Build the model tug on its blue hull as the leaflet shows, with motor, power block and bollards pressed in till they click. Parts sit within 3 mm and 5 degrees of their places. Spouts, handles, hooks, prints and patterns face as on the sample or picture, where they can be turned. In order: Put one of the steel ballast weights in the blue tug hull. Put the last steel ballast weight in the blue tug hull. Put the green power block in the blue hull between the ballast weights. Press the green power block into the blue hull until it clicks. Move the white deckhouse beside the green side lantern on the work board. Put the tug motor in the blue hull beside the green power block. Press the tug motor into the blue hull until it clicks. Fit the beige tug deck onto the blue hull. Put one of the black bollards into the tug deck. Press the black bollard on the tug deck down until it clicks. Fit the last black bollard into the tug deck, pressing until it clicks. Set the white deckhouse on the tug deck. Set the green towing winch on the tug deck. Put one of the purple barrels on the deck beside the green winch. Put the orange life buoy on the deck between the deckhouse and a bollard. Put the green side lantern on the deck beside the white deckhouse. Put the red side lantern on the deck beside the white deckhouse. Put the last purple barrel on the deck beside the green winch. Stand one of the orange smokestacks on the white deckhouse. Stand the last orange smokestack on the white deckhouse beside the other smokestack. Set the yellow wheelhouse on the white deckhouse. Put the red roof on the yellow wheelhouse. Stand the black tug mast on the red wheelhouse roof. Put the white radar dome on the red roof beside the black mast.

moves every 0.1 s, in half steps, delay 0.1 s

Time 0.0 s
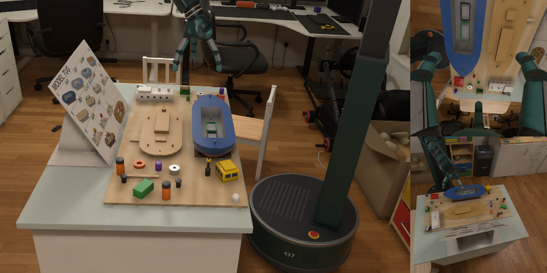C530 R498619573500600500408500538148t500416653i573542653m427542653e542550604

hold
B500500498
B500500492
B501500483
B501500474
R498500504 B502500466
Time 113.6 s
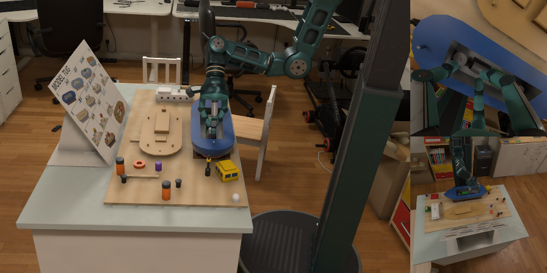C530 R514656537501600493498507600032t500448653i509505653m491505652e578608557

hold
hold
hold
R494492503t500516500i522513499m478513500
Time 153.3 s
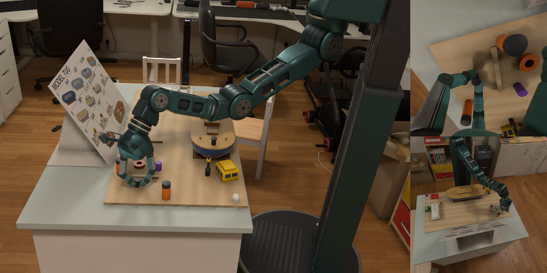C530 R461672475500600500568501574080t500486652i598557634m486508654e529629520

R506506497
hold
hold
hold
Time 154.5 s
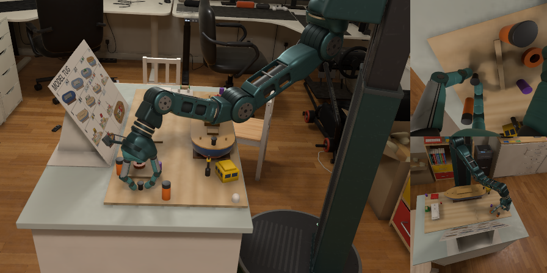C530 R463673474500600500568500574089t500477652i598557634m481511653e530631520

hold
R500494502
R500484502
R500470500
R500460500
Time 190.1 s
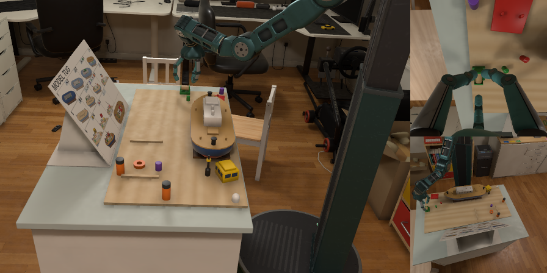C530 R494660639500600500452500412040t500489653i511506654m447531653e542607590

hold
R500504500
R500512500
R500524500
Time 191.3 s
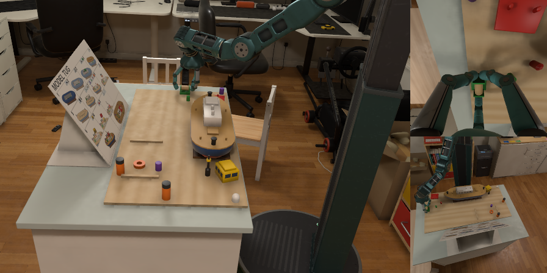C530 R494670639500600500451500413038t500490652i509505653m447531653e542608590

R500500500
Rm509495500
Rm510494500
Rm510494500
Rm510494500
Rm509495500
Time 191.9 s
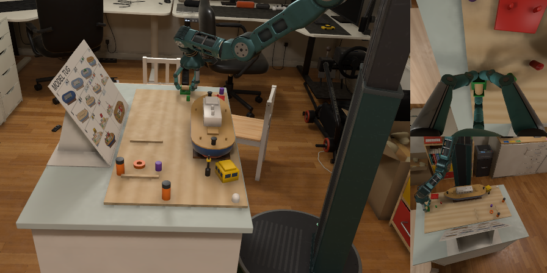C530 R494670639500600500451500413031t500490652i509505653m456526653e542608590

Rm510494499
Rm510494498
Rt500501500i499500499
hold
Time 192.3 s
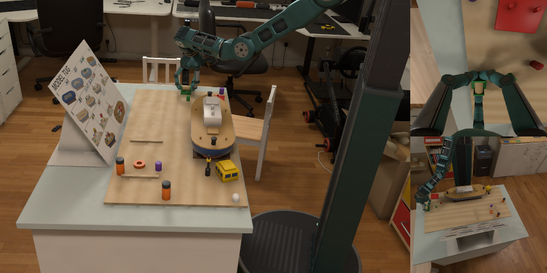C530 R494670639500600500451500413029t500489653i509505653m459524653e542608590

Rt500502500i498499498
Rt500502499
hold
hold
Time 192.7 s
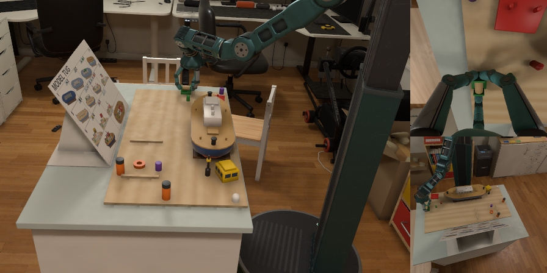C530 R494670639500600500451500413029t500490653i509505652m459524653e542608590

R500488500
R500474500
R498456500
R492448497500504504500
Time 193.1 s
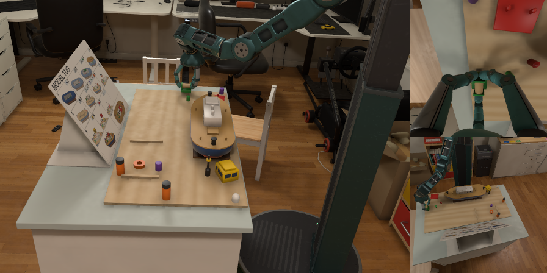C530 R494666639500600500451500413029t500490653i509505652m459524653e542608590

R471452487501512516500
R448464473503522530500
R425472459504532543500
R412474452501540552500
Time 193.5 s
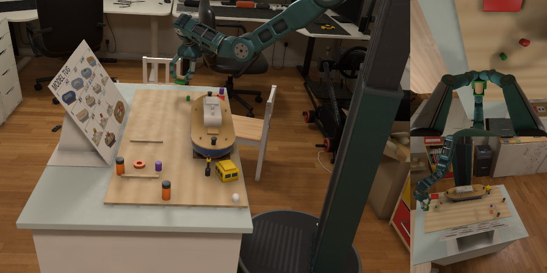C530 R486657636485599503442494418029t500490653i509505652m459524653e541608588

R410472448499544556500
R416470448495546556500
R424466447491548555500
R431460446487550555500
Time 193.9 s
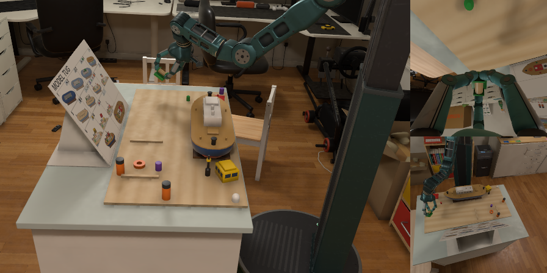C530 R467651625451586512427467440029t500490653i509505652m459524653e541611582

R441460444485552551500
R451458445482552549500
R463460446476554546500
R473462445472554546500
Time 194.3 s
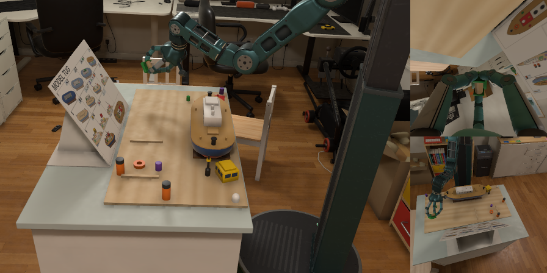C530 R455642614430567526429436472029t500490653i509505652m459524653e542614576

R481464444470554541500
R491468441467554537500
R502472438463554535500
R512478437459554530500
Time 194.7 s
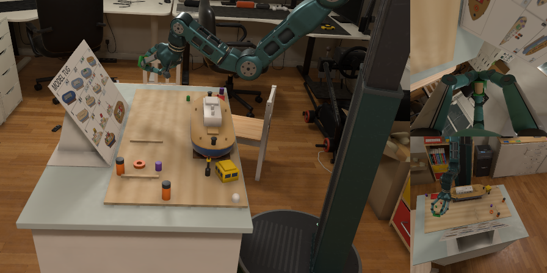C530 R452635603426553541447416514029t500490653i509505652m459524653e544616569

R522486434455554526500
R529490428452554522500
R539498421450552516500
R546500418449552511500
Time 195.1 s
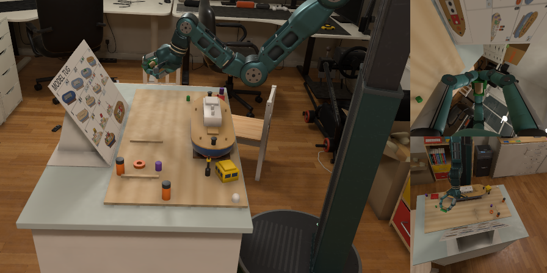C530 R457632589434556551476421556029t500490653i509505652m459524653e546619563

R554506413447552505500
R561510407446550501500
R567512404446548495500
R571510400447546491500
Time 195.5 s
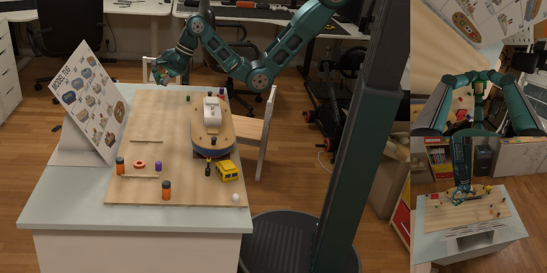C530 R469634570450572548504447585029t500490653i509505652m459524653e550622558

R575508400449542485500
R579508401451538482500
R581504405454536480500
R585502407456534476500
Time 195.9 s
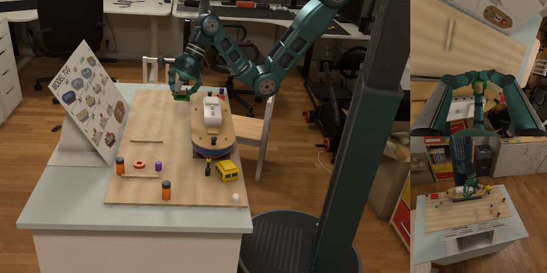C530 R485636549470591530526477594029t500490653i509505652m459524653e554624553

R584502413460530474500
R579504421464526473500
R568510434470520475500
R553518451478516480500
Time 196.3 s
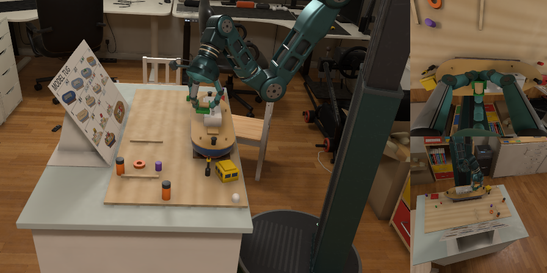C530 R502637531491599508543496590029t500490653i509505652m459524653e559627550

R533536471487510489500
R513548489494504495500
R504544498
R500530502
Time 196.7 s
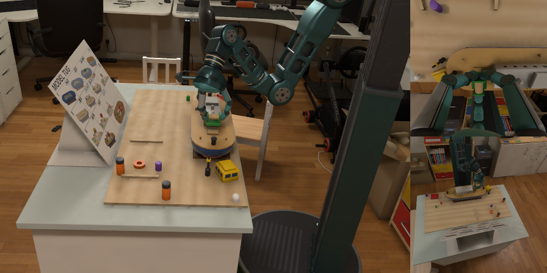C530 R508644525498600501548500588029t500490653i509505652m459524653e566629551

R500516500
hold
hold
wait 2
R500502502498500500500
